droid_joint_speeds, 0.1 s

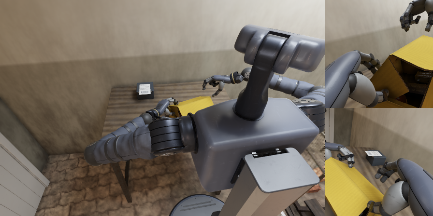R joints 57 56 -66 109 95 -34 -1, 516 -96 195, -4 51 -86, 71 62 34, 50, tips 15 14 124, 24 79 125, 6 80 125, -10 40 66, -21 39 60. L joints 27 56 -58 107 -6 4 82, 506 108 103, 26 -68 -69, -71 35 -61, 43, tips 15 -22 124, 24 -82 125, 6 -78 125, -10 -40 63, -21 -39 57. Torso joints 768. Base. Camera -278 274 873, 72 -9 -69, -16 -99 -4

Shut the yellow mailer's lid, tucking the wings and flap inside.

[-0.02, -0.12, -0.08, 0.64, -2.16, -0.26, 1.96, 0.48, 0.000, 0.000, 0.000, 0.000, 0.000, 0.000, 0.000, 0.000, 0.000, 0.000, 0.000, 0.000, 0.000, 0.000, 0.000, -0.01, 0.01, 0.01, 0.02, 0.00, -0.01, 0.00, 0.55, 0.003, 0.019, -0.001, 0.000, -0.012, 0.000, 0.002, -0.012, 0.000, 0.000, 0.000, 0.000, -0.002, -0.006, -0.011, -0.002, 0.000, 0.000, 0.00]
